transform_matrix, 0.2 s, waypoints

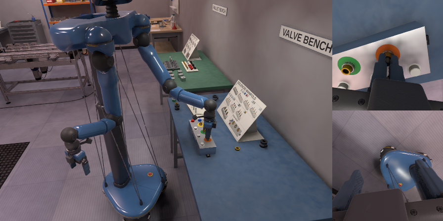R 43 -514 114, 0 0 -100, -99 12 0, 94. L 606 13 91, 0 0 -100, 0 -100 0, 9. Base. Camera 798 -1105 959, -33 79 -52, 93 37 -3
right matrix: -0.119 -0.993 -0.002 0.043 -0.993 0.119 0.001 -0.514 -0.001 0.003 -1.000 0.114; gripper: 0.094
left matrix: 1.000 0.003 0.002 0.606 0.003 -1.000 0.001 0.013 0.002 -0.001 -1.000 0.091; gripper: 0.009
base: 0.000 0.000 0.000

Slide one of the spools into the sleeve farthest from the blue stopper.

right matrix: -0.119 -0.993 -0.003 0.044 -0.993 0.119 0.001 -0.514 -0.001 0.003 -1.000 0.114
left matrix: 1.000 0.000 0.000 0.606 0.000 -1.000 0.000 0.013 0.000 0.000 -1.000 0.091; gripper: 0.030
base: 0.000 0.000 -0.001
